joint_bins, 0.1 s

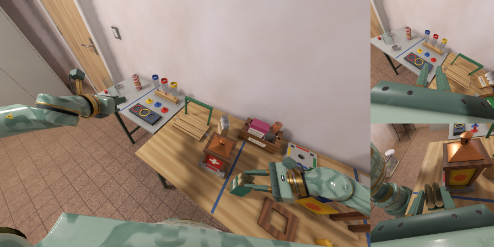R joints -12 76 -21 127 -83 40 -79, 292 -210 150, 16 79 -60, 98 -20 0, 39. L joints 84 81 -89 138 42 -64 -89, 486 302 330, 87 -8 -49, -10 -100 0, 19. Torso joints 396. Base. Head 6 49. Camera 125 8 630, 66 7 -75, 10 -100 0

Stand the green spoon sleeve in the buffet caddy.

123 138 138 132 139 122 132 79 128 128 128 128 128 128 128 45 128 128 128 128 128 128
